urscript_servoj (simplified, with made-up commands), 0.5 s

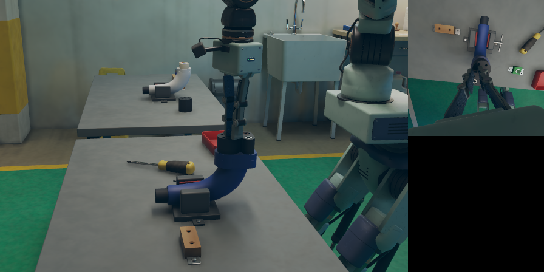R joints -64 32 -44 100 26 58 167, 453 248 192, 0 0 -100, 38 -92 1, 15. Torso joints 344. Base. Camera 662 1175 476, -15 -94 -30, -99 15 2
servoj([-1.1132, 0.5638, -0.7742, 1.7485, 0.4485, 1.0145, 2.9208])
rq_move(228)
set_torso([0.344])
set_base([0.000, 0.000, 0.0000])

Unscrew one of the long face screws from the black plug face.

servoj([-0.9838, 0.5150, -0.5919, 1.7461, 0.3334, 0.9844, 2.2629])
rq_move(255)
